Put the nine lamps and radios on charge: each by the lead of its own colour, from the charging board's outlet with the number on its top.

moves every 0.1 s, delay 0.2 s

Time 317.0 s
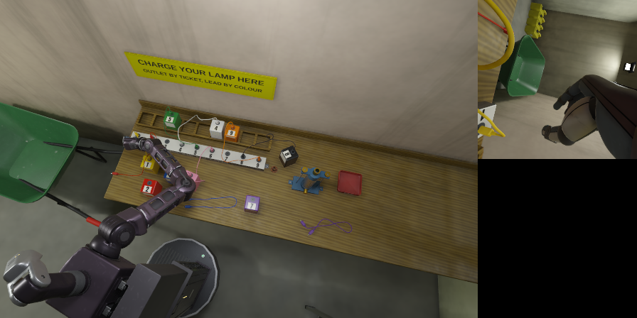C568 R351800392455557569414492449017t512519604i513560605m505536562r492534556l482533550e435769327

R473519477496488496500
R485515487497493498500
R494507493
hold
R500499499
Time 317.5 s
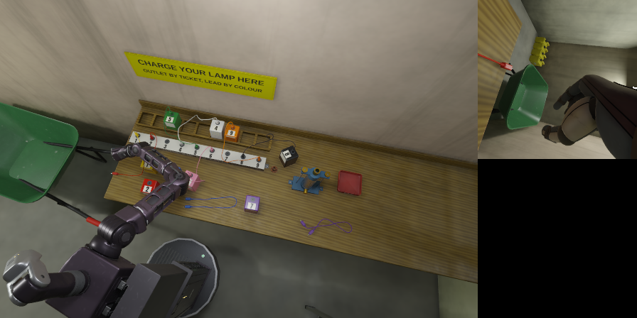C568 R340807382448564557423494436017t512519604i513560605m505536562r492534556l482533550e429770331

hold
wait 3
R500500500
hold
hold
hold
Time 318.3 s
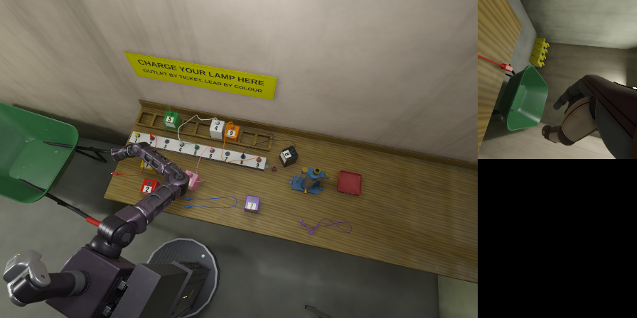C568 R340807382447563557423494436017t512519604i513560605m505536562r492534556l482533550e429770331

B500498497
B501491486
B502481468
B502471450
B502464439
B502461435
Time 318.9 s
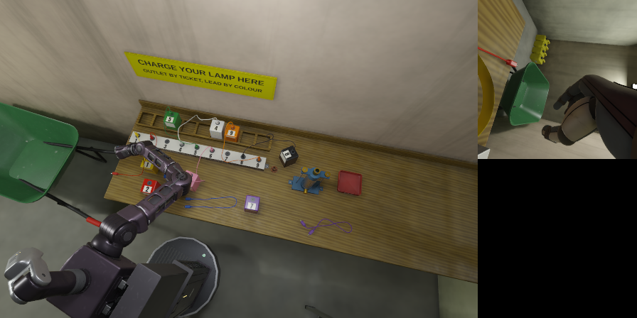C568 R351807389451563560420494441017t512519604i513560605m505536562r492534556l482533550e440770334

R500499499 B502463439
B502469449
B501479465
B500490483
hold
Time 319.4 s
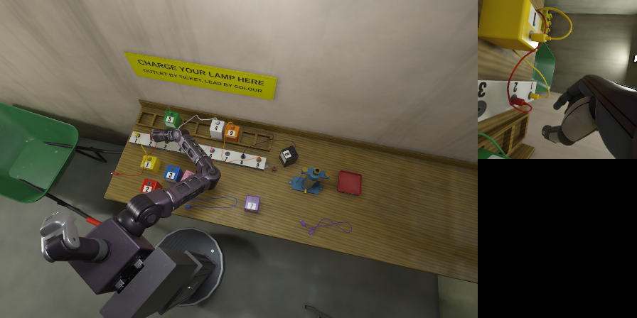C568 R393808412464564568409493459017t512519604i513560605m505536562r492534556l482533550e466770338

hold
hold
hold
hold
hold
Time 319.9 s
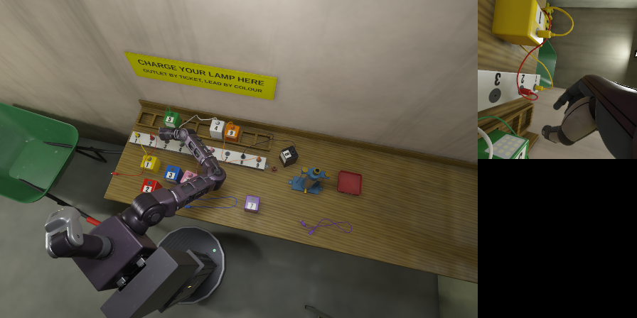C568 R396807412466563569408494460017t512519604i513560605m505536562r492534556l482533550e467770338

hold
hold
R496489498500498500500
R492479495499495499500
R477478486498490498500
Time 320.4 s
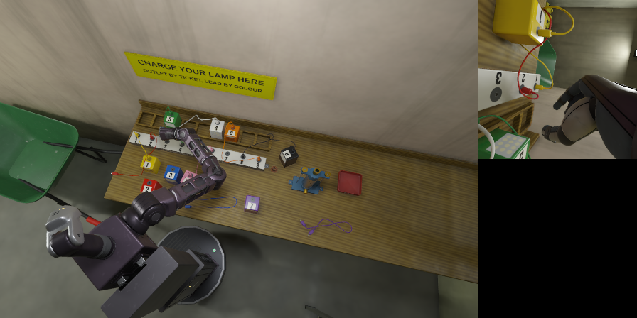C568 R396807412466564569408494460017t512519604i513560605m505536562r492534556l482533550e467769338

R462485477497485497500
R452492471497482497500e487491521
R450496470497481497500e482495522
R451499470496481496500e477499522
R451499470497482496500
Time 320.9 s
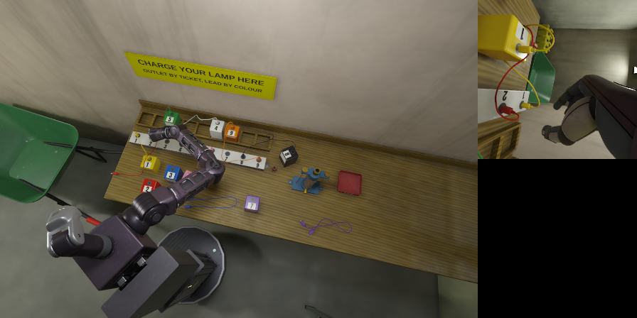C568 R381800403455567558419495442017t512519604i513560605m505536562r492534556l482533550e464764346

R451499470497482496500
R450499469497482496500
R450499470498482496500
R450499470498481496500
R451500470498482496500
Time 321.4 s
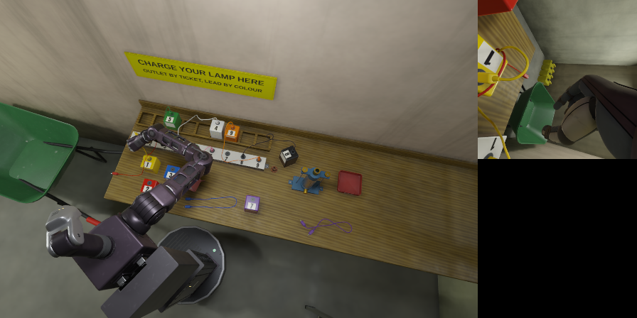C568 R357800387445574539440497420017t512519604i513560605m505536562r492534556l482533550e447768355

R450501470499482496500
R452508471499482496500
R455516472499482496500e450501507
R463530477499484496500e457497506
R473542484500486496500e463500501
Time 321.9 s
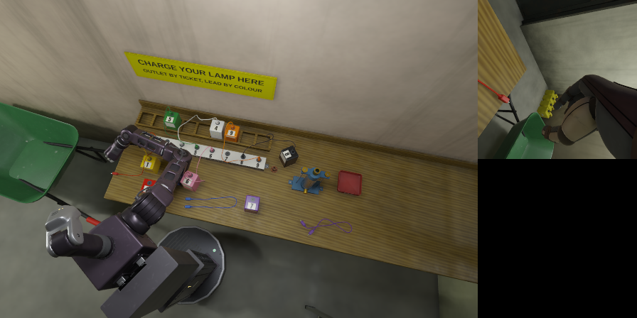C568 R333802372441578519467499406017t512519604i513560605m505536562r492534556l482533550e421774358

R486551491500490497500
R494554495501493498500
R500550498501495499500
R501543499501496499500
R501533499
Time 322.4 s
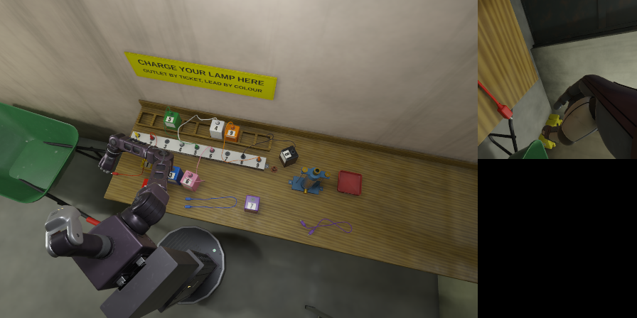C568 R324825366443582508486500401017t512519604i513560605m505536562r492534556l482533550e406777355

R500523499
R500512499
R500504499500500500500
hold
hold
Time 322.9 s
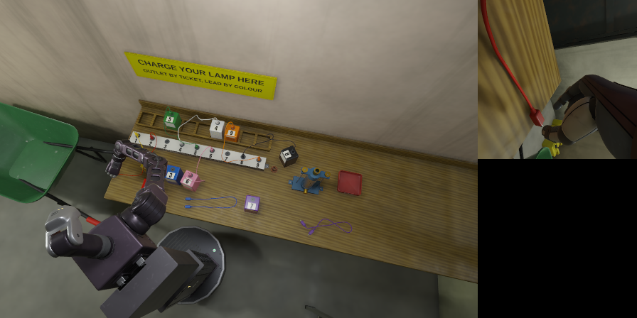C568 R324837365443582506489500401017t512519604i513560605m505536562r492534556l482533550e401780352

hold
hold
hold
R500499498
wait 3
R500504499
R500509500500499500500
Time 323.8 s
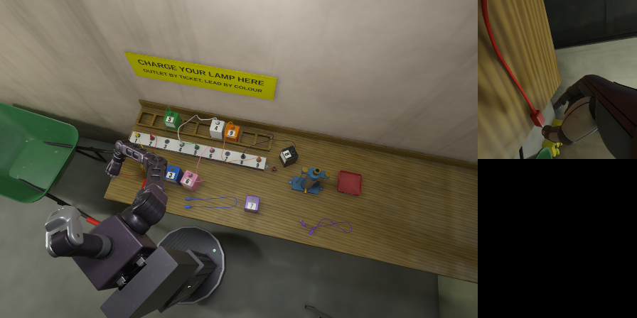C568 R324837365443582506489500401017t512519604i513560605m505536562r492534556l482533550e401780352

R500514500
R499514499500499500500
R500511499
R500506499
R500503499
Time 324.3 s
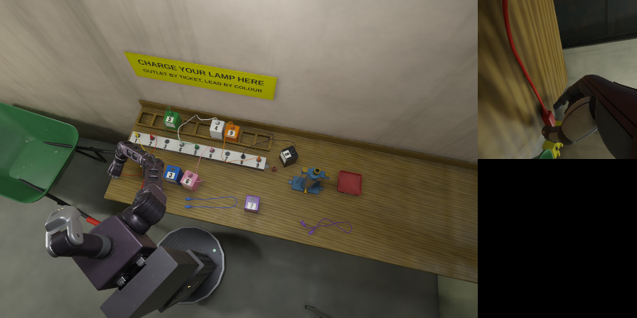C568 R324843366443582505490499400017t512519604i513560605m505536562r492534556l482533550e397780350

hold
hold
Rt500504500i499495500
hold
Rt500504500i500495500
Rt500504500i500494500
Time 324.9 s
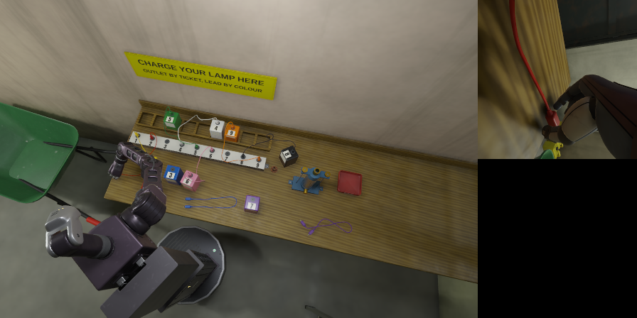C568 R324844366443582505490500400014t512520604i512558605m505536562r492534556l482533550e396780350

Ri501495500
Rt500503500i500494500
Rt500503500i501494500
Rt500504500i501494500
Rt500499500i501494499
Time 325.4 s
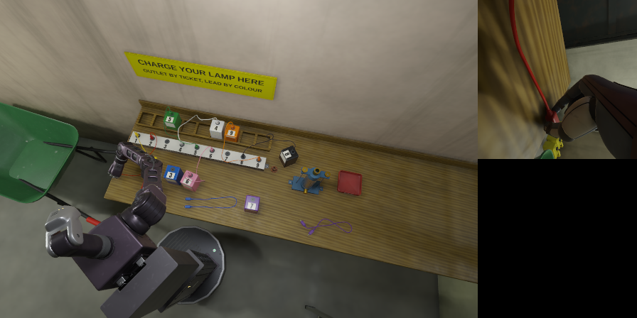C568 R324844366443582505490500400006t512525604i513551606m505536562r492534556l482533550e396780350

Rt501507498i502491497r500500499
Rt502515495i503484493m500500498r500500497l500500498
Rt503522491i504480490m500500497
Rt502521492
Rt502518494i503483493m500500497r500500498l501500498
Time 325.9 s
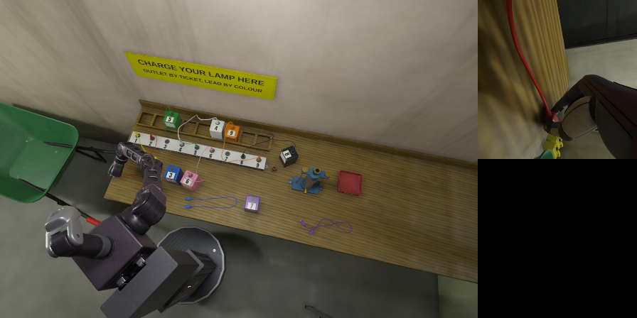C568 R324844365443582505490500400003t513526604i514548605m505536561r492534553l482533548e396780350

Rt502515495i503485494r500500498
Rt501509498i501491497m500500497r500500498l501500498
Rr500500498l500500498
Rt501512497i501489496m500500497r500500498
R500494499501501500500t502510497i502491497r500500498l500500498
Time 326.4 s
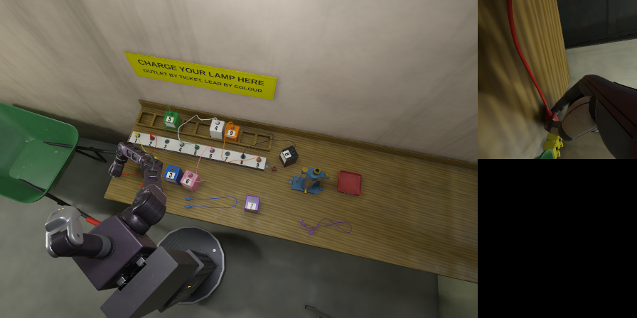C568 R324844366443582505490500400004t512526604i514548605m505537557r492534551l483533546e396780350

R500484498500504499500m500500498r500500498
R501473498499509498500m500500498r500501498l500501499
R502467497496514497500t501510497m500501498l500501499
R502466496494517496500e530494510
R502467495493518496500t501512497i501488496r499501499l500501499
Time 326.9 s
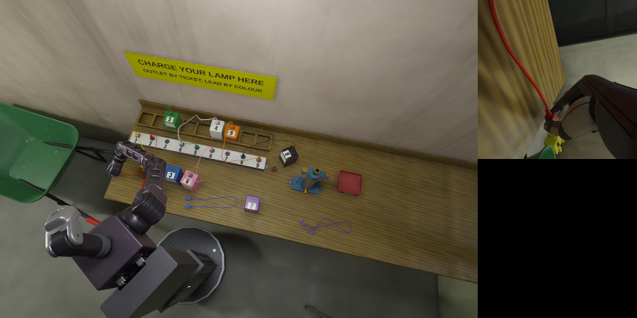C568 R324837366445583509482499402004t513526604i514548606m505537554r492534548l482534544e405780352

R501468496492519496500t501510497i500490496
R502469496491519496500t502511497i501489496
R502469497491519497500t502510497i502490497r500501499
R502470497491518497500
R502471497491518498500r500501500
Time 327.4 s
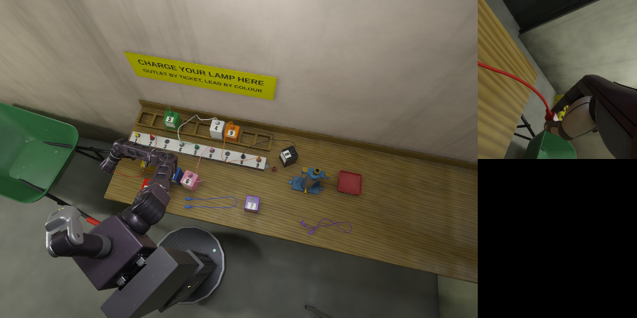C568 R326821364455588514452490413004t513526604i513548606m505538553r491535547l482535543e416777356

R502471496490518498500
R502471496490518499500
R502471497490518500500
R502471497490518501500
R503471497490518501500
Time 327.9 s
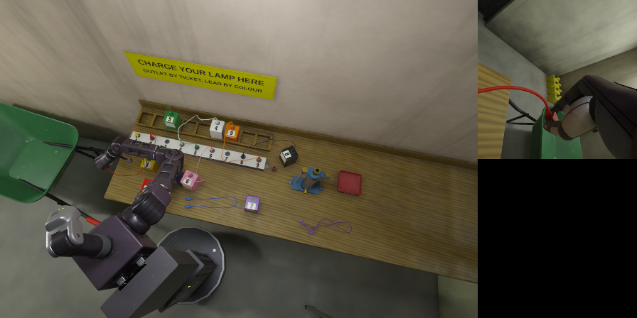C568 R327807363463592513428480434004t513527604i514549606m505538553r491536547l482535543e423773359

R504471497490518501500
R505471496490518502500
R506471496489518503500
R507472495489518503500
R508473496489517504500i501490496
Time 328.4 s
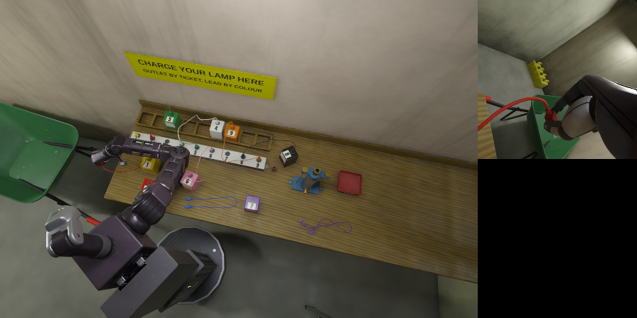C568 R329793362464593508412469464004t513527604i514549606m505538553r491536547l482535543e430770360

R510473495488517504500
R514474495487516505500
R519477493486515505500
R526484492484511504500t501511497i502489496
R534493491482506503500t501510497i502490497
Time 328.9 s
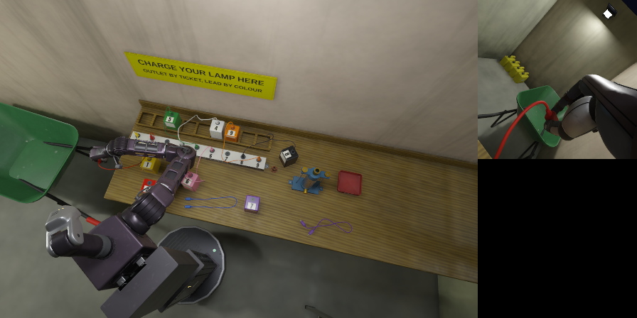C568 R336779360458591499409458500004t513527604i513548606m505538553r491536547l482535543e438767359

R538499491481503502500t501511497
R538501491480502501500i501489496
R533501491479502500500t502513496i502487495
R529500491479503500500t502515495i502485494
R526500492480505500500t502517494i503483493e526467490
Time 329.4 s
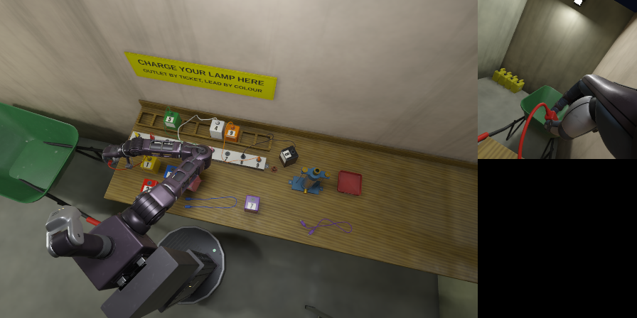C568 R352777356455586476411459519004t513527604i513548606m505538553r491536547l482535543e459753356

R523500492481506500500t503519493i503481492e522498481
R523504492480507500500t502517494i502483493
R524508492481509500500t503518493i502481492
R523513493483512499500t503516494i503484493
R520517492485514499500t503518493i503481492
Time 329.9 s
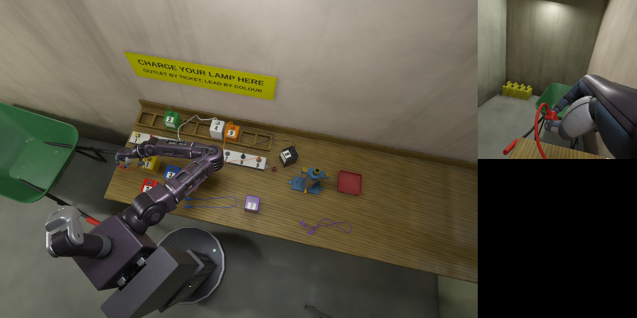C568 R364777352452574453414469540003t513527604i513548606m505538553r491536547l482535543e471752346

R517521492487515499500t502512496i502487495
R515525493489516499500t502509498i501491497
R514527494490518498500i499490496
R513529494491518497500e511513467
R512531494491518498500t502510497i501491497e506525459
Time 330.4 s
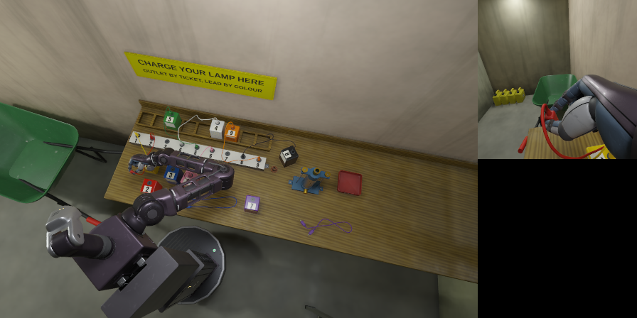C568 R374786349440563450427482566004t513527604i514548606m505538553r491536547l482535543e480758331

R511533494492519498500
R510533494492518498500
R509531495493516499500t500510497i501488496
R506528496495511500500
R503524498497507500500i502488496
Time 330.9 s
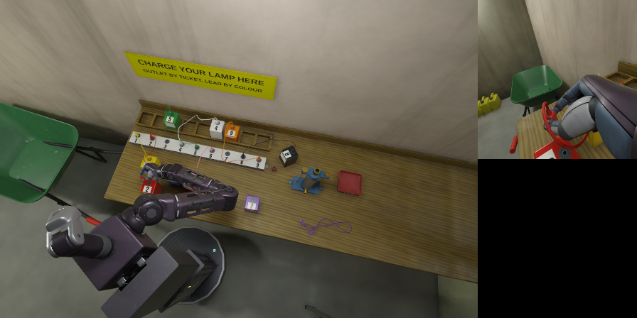C568 R380802347428559462451496587004t513527604i514549606m505538553r491536547l482535543e480771309

R501517499498504499500
R500509500
hold
hold
hold
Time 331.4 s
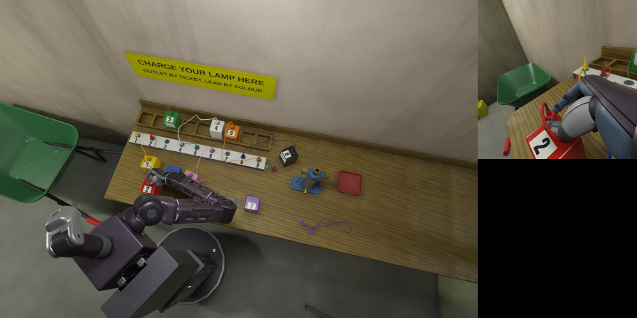C568 R382811346425557467460500591004t512526604i514548606m505538553r491536547l482535543e479774304

hold
hold
R498500500
R497500500
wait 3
R499502501499500499500
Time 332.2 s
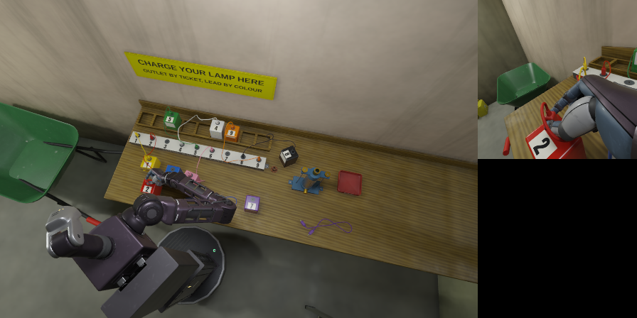C568 R381811346425557466459500591004t512527604i514548606m505538553r491536547l482535543e479775304

R499504503498500497500
R499505503498500497500
R499505501
R499506499501500500500
R499506498503500501500
R499506498505500502500
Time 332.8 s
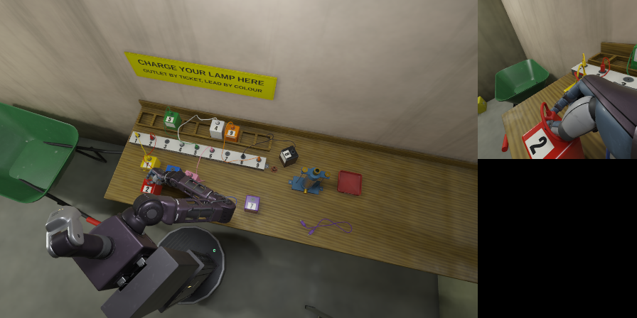C568 R381813347427559466459503591004t512526604i514548606m505538553r491536547l482535543e478776304

R499507499506500502500t501511497i502487496
Rt501513496i502485494
Rt501516495i502483493
R499502499500500500500t500518494i502481492
Rt501520493i503480491
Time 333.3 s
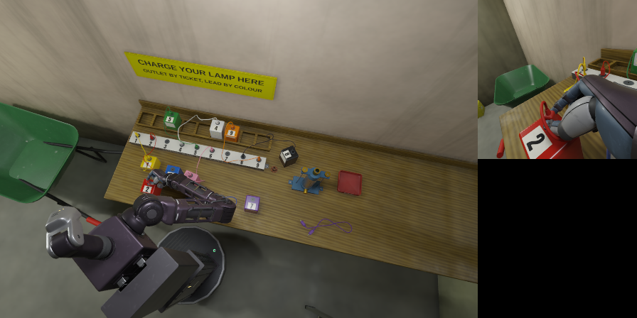C568 R382815347425558469459496591004t514526604i514547606m505538553r491536547l482535543e478775304

R499502499t501522492i504478490
Ri503478489
R498503500501500500500t502526489i504474486
R498505499502500501500t502527488i505473485
R499507499503500501500
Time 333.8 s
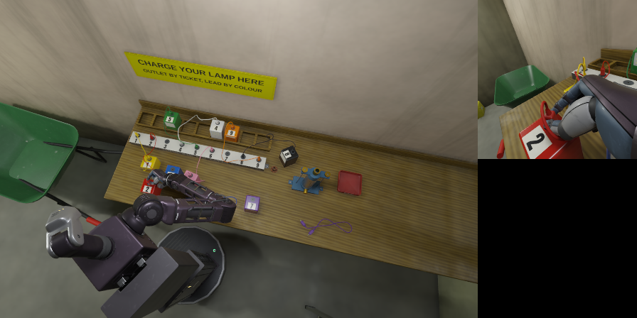C568 R382815347424558470460495591003t514527605i514547606m505538553r491536547l482535543e479775305

R499508499504500501500
R499509498504499501500
R499510498503499501500
R499510498502500501500
hold
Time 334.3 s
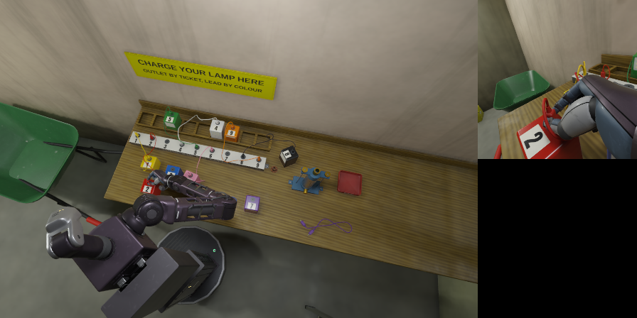C568 R382816347422557473460487591002t517528604i514548606m505538553r491536547l482535543e480772309

hold
hold
R498504499500500499500t498522491i504474487
R498500499500500500500t497510497i502488495m500498503r500500502l501499503
R498500499t495496500i499505499m500498506r500497505l501498506
R498500499t495490501i498511499m500499508r500498504l500499505
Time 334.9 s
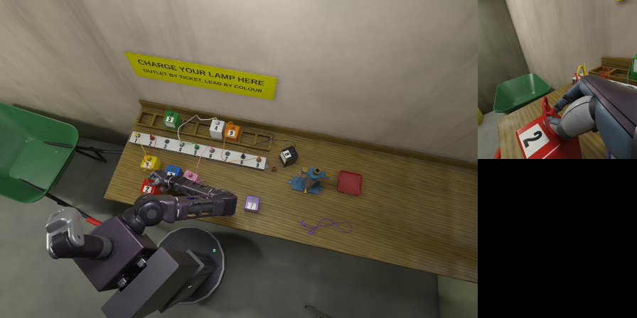C568 R382816347421556474460485591002t517529604i514549606m505537553r491536547l482535543e480771310

Rt495489500i498511499r500499503
Rt497490501i499509500m500501503r500500502l500500501
Rt498493500i500503500m500500502l500500501
Rm500500501r500500502l500500501
Ri500499500l500500501
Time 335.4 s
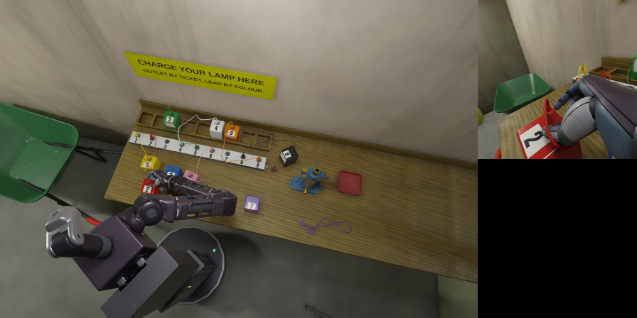C568 R382816347421556474460486591019t512517605i513561605m505536561r492534553l482533548e480771310

R502498500501500499500t499499500r500500502
R512491503502499497500
R519485505505497495500t500501500
R520481506509493492500l501500501
R515481505512491491500t500502500
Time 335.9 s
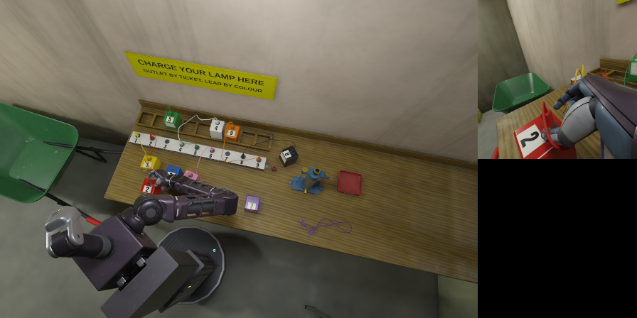C568 R386813348424560475458484590019t512516604i513560605m505536562r492534555l482533549e484764312

R507485503511491493500
R503490501509493495500t500501500
R501492501507494496500e502493500
R502491501508494496500e502503488
R501488500511491495500e502509482
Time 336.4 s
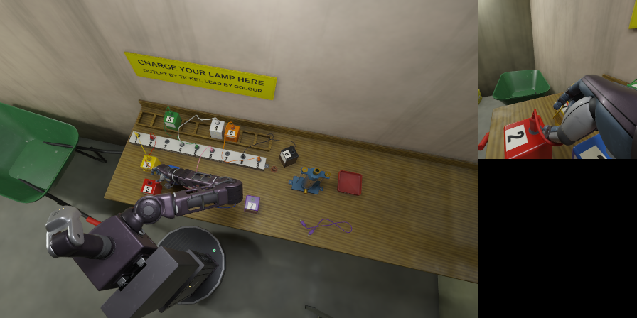C568 R391807350434572477445476580017t512519604i513560605m505536562r492534555l482533550e487752318

R501486500515489494500t501500500e501511480
R500486501517489494500e499515479
R500486501517489495500e497517479
R499486501517490496500e495520479
R499486501518490497500e493523479
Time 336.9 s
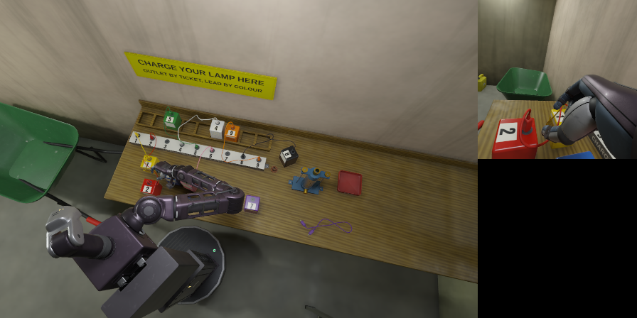C568 R393801351444581485431463562017t513519604i513560605m505536562r492534555l482533550e487758309

R499487500518490499500e489526479
R499487500518490500500e487528478
R499487500519490501500e483529479
R499487500519490502500e485524483
R499488500519491504500
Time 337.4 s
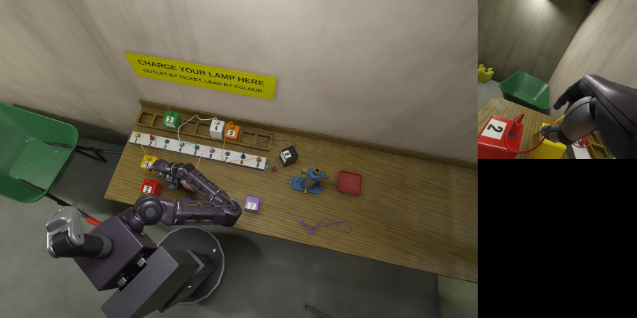C568 R394794352446584504421447532017t513519604i513560605m505536562r492534555l482533550e482770298

R499488499518492506500
R499488498517492507500
R498490495517493508500
R497496489517495509500
R495502485517496508500
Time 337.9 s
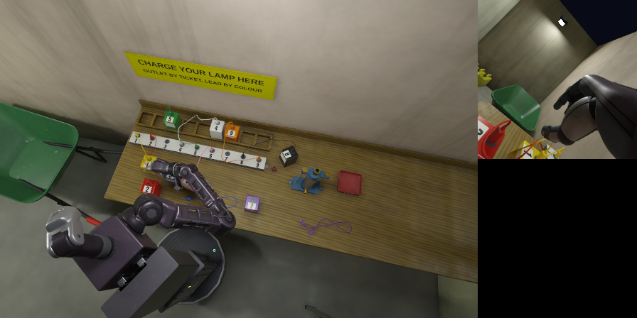C568 R394788351435573520426433504017t513519604i513560605m505536562r492534555l482533550e476778291

R493506491517495502500
R492508500517494495500
R491507503516494489500
R491505500515495488500
R492502497510496489500
